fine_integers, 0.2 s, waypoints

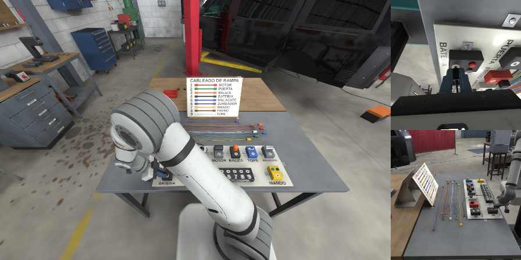R 315 314 909, 10 -54 -84, 98 17 0, 13. Base. Head 0 46. Camera 4 150 1561, 70 0 -72, 0 -100 0
31480,31406,90893,17050,20297,-5070,1278,0,0,0,-14,8008

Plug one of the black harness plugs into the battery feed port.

31374,31410,89776,16954,20363,-5041,46,2,3,-4,-12,8000
